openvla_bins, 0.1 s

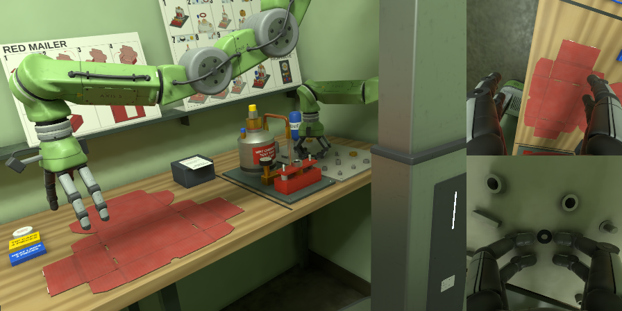R 305 11 1327, 12 94 32, 90 3 -43, 23, tips 19 -19 130, 18 19 130, -18 19 130, -18 -19 130. L -309 107 688, 12 94 31, -73 -13 67, 126, tips 18 74 147, 18 -74 147, -18 -74 147, -18 74 147. Base. Camera 458, -12 -94 -31

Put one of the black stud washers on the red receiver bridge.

128 128 128 128 128 128 34 128 129 128 128 127 128 128 127 128 128 129 128 128 128 128 128 128 128 255 128 128 128 128 128 128 128 128 128 128 128 128 128 128 128
